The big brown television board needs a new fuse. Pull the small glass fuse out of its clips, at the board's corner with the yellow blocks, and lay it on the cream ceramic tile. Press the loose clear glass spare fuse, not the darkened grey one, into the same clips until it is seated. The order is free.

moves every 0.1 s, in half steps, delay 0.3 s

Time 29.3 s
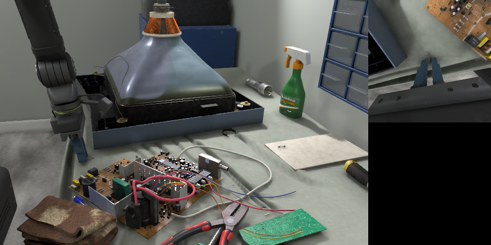C524 R438605427514599504522501402013

hold
R500500500500500500497
hold
hold
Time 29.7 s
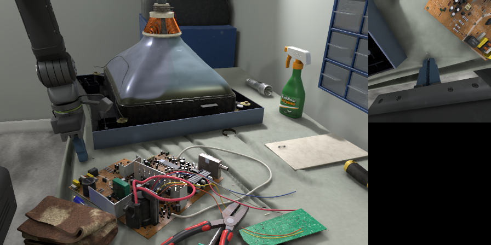C524 R438605427514599504522501402004

R499486498500500500506
R502472493500498500500
R501458476495490504500
R503454458489478511500
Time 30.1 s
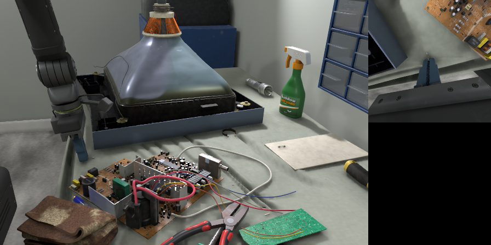C524 R438605427514599504522501402004

R502464444485464517500
R501480435481454522500
R499492442483454522500
R498494451486462518500
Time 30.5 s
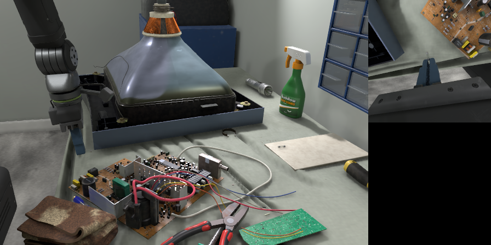C524 R439596421509600501532498405004

R498496468492474512500
R501498487
R501500497499498503500
R500500500
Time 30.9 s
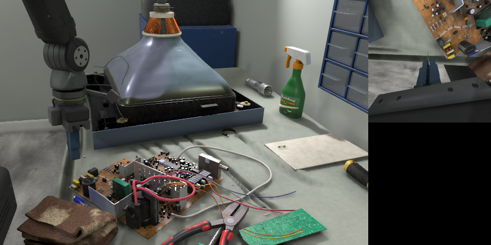C524 R439594411497600492556495417004

hold
hold
R504500488502494499500
R508500471502488499500
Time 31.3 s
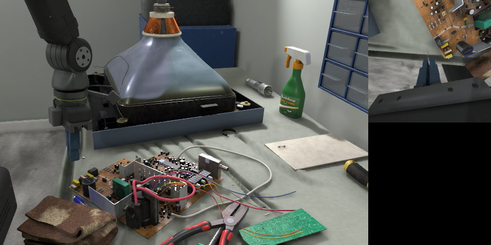C524 R439594409494599490560495420004

R514500447506480500500
R517500429506472500500
R518506424508470499500
R518514435506472500500
R513524463504484500500
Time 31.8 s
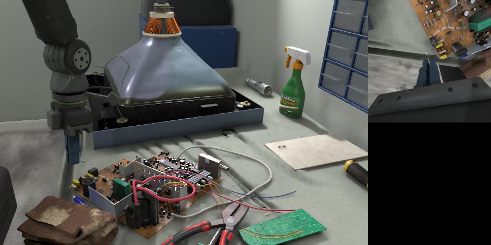C524 R440594405495599491564496424004

R507528484
R503526497
R502516499
R500508500
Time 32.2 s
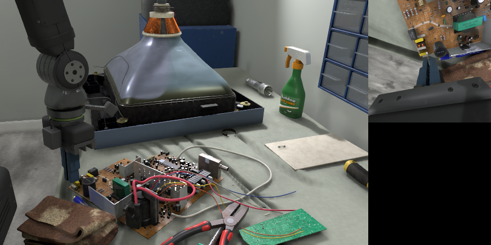C524 R444597391496600496578500438004

hold
hold
hold
R501500502
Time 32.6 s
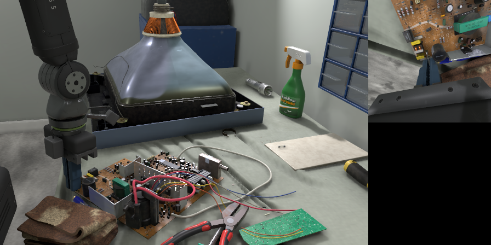C524 R444601391496600496578500438004

R501502502
R500504500
R500504500
hold
hold
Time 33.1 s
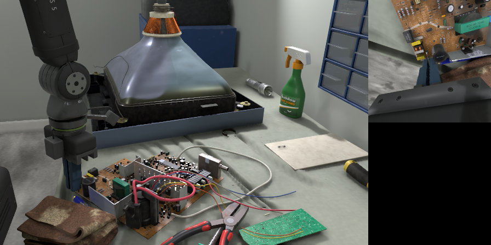C524 R444601391496600496578500438004

hold
R500502500
hold
R500502500
R500502500
hold
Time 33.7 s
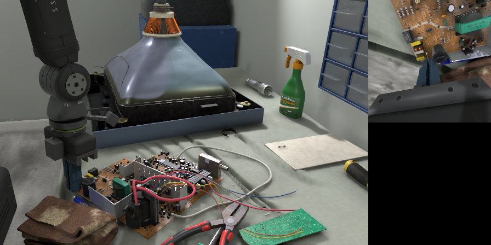C524 R444602391496600496578500438004

hold
hold
R500502500
hold
hold
R502502499
hold
R501502497
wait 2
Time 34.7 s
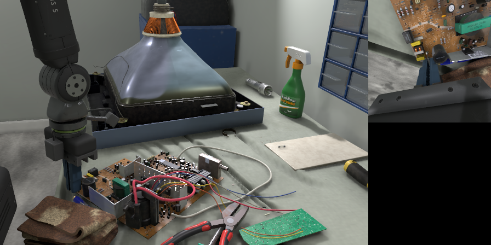C524 R444602391496600496578500438004

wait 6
R500502500497500499510
R500502500497500499505
R500502500500500500500
hold
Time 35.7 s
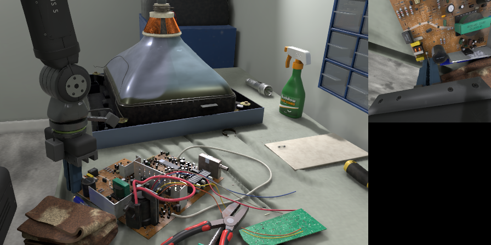C524 R444602391496600496578501438004

R500500500500500500496
R498494501
R497486503496500501516
R494484513488500509500
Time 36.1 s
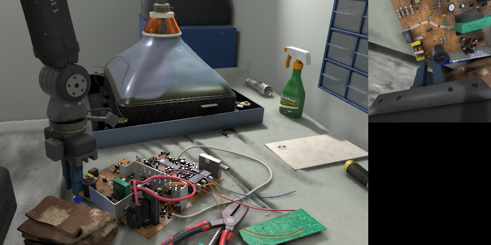C524 R444602391496600496578500438014

R492488523482500515504
R491502521484500513500
R493512509490500508500
R497514503
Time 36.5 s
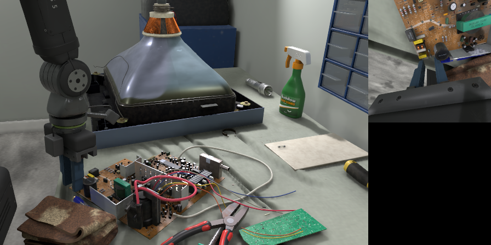C524 R443600392494600492578500438024

R500510500
R500508500
R500508500
R501508502
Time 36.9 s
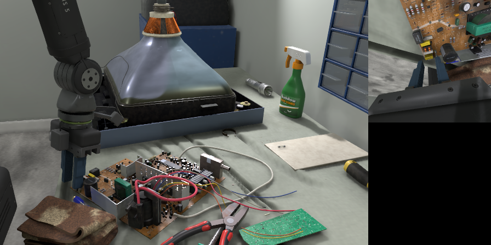C524 R442601394488598484578500438028

R501510502
R500514500
R500516500
hold
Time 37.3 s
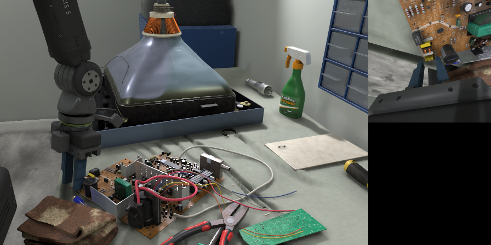C524 R442602394488598484578500438028

hold
hold
R500512500
R500504500
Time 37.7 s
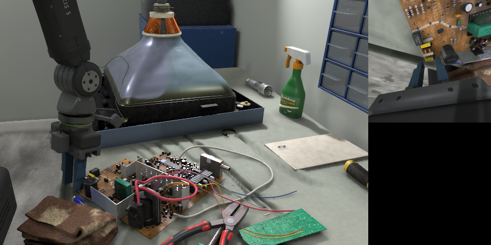C524 R442602394488598484578499438028

R500490500
R501466502
R501442504500500500509
R504428516498508501500
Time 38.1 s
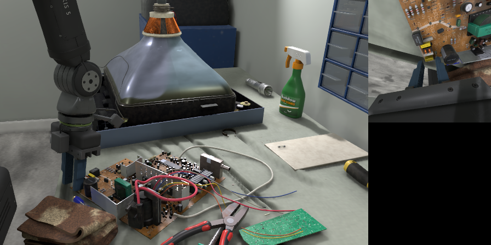C524 R442602394488598484578499438028

R509424529494516500522
R513426538494520500500
R511432539494520500500
R507450529494516500500
